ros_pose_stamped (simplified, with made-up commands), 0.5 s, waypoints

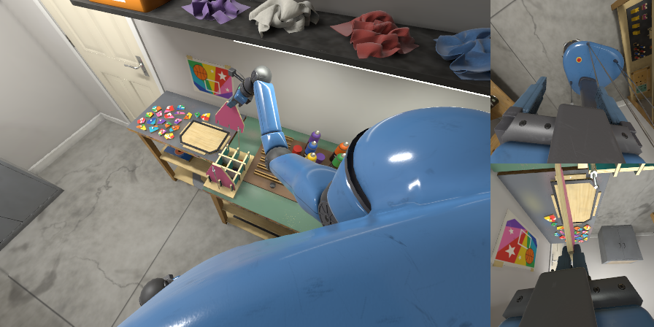R 724 -290 1186, 52 37 -77, -68 73 -11, 9. L 172 220 885, 0 0 -100, 5 -100 0, 94. Base. Head -28 58. Camera 92 -32 1741, 47 -25 -85, -47 -88 0
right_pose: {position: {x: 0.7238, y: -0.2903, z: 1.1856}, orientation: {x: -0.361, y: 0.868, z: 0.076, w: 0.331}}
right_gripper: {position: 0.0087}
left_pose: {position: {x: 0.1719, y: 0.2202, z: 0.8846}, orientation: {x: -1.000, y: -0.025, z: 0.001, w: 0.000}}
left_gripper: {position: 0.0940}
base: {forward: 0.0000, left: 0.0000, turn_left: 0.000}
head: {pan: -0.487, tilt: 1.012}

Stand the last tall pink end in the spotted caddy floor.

right_pose: {position: {x: 0.6750, y: -0.2363, z: 1.1771}, orientation: {x: -0.349, y: 0.881, z: 0.091, w: 0.307}}
right_gripper: {position: 0.0000}
left_pose: {position: {x: 0.1716, y: 0.2200, z: 0.8848}, orientation: {x: -1.000, y: -0.025, z: 0.001, w: 0.000}}
base: {forward: 0.0001, left: -0.0001, turn_left: 0.000}
head: {pan: -0.489, tilt: 1.011}
